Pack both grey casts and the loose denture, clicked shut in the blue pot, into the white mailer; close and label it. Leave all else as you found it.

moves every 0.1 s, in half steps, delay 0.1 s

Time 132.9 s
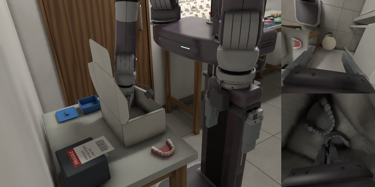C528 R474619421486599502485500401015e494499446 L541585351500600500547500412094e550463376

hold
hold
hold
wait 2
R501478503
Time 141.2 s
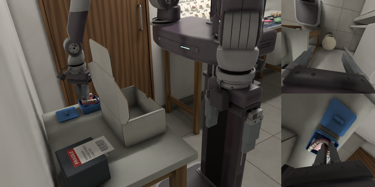C528 R429615465500600500406500534016e461497478 L541585351500600500547500412094e550463376

R503526504
R501530503
R500526500
R500516500
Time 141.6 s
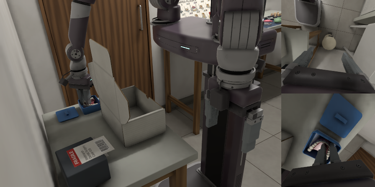C528 R429621465500600500406500534016e459501478 L541585351500600500547500412094e550463376

hold
R501500503
hold
R501500503500500500510
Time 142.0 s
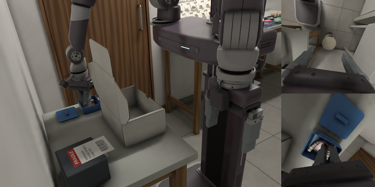C528 R429622465500600499406500534016e459503478 L541585351500600500547500412094e550463376

R501500503500500500507
hold
hold
hold
hold
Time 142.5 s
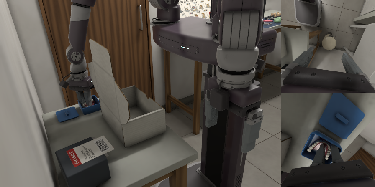C528 R429622465500600499406500534023e459503478 L541585351500600500547500412094e550463376

R502466501
R500436500500498500500
R495434497499490502500
R487452494497478501500
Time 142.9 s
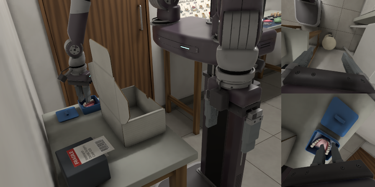C528 R429614465499600499405500533023e460498478 L541585351500600500547500412094e550463376

R476470486496462500500
R467480477494446499503
R460488472494440499500
R458494471494438499500
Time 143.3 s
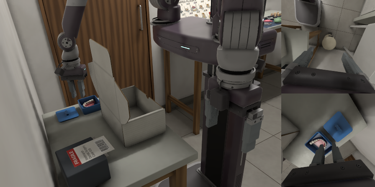C528 R423608461500600496400500502026e461494479 L541585351500600500547500412094e550463376

R455498469494440499500
R455502469494446499500
R461504475494460499500
R471502482496474500503
